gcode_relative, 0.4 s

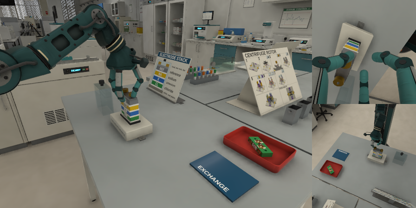R 507 136 164, 1 1 -100, -100 7 -1, 39, tips 0 -30 153, 23 13 152, -24 14 152. Base. Camera 328 -419 385, 43 80 -41, 88 -48 0

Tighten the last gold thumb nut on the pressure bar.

G91 G1 X-2.3 Y15.9 Z0.0 A0.0 B0.0 C0.0 S36.9
M100 (thumb) 0.0 -0.3 -0.2
